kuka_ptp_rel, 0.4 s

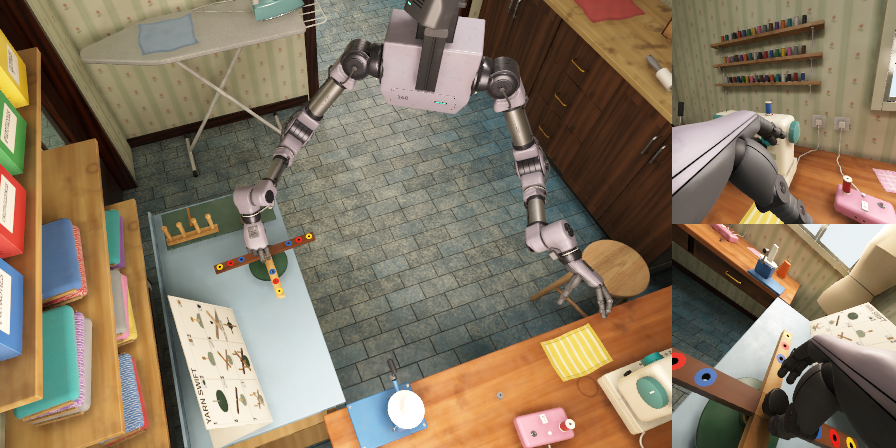R joints 11 34 81 55 -63 -37, 516 -459 124, 0 0 -100, 89 45 0, 49, tips 9 12 124, 23 75 126, 5 75 125, -11 40 66, -27 37 59. L joints 8 32 88 -21 -45 98, 589 558 294, 70 5 -71, -29 -89 -34, 96, tips 15 12 123, 26 -105 124, 5 -106 125, -16 -106 122, -40 -102 103. Torso joints 557. Base. Camera 1259 -15 1573, -53 -13 -84, -22 98 -1

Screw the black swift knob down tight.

R: PTP_REL {A1 -1.26, A2 2.60, A3 0.46, A4 4.87, A5 -0.96, A6 -4.53}
R: GRIP(43.5)
R: SET_thumb({thumb_x 3.2, thumb_y 4.6, thumb_z 0.3})
SET_base({forward -0.2, left 0.2, turn_left 0.00})
